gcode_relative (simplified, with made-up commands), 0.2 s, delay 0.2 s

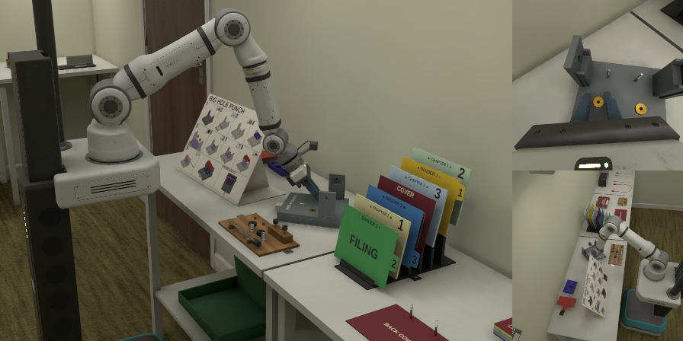R 648 -182 48, 53 -30 -79, -49 -87 1, 26. Base. Camera -389 -1879 850, 41 85 -34, 90 -43 0

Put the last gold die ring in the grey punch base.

G91 G1 X1.2 Y0.4 Z42.8 A-3.6 B-0.1 C-0.8 S25.8
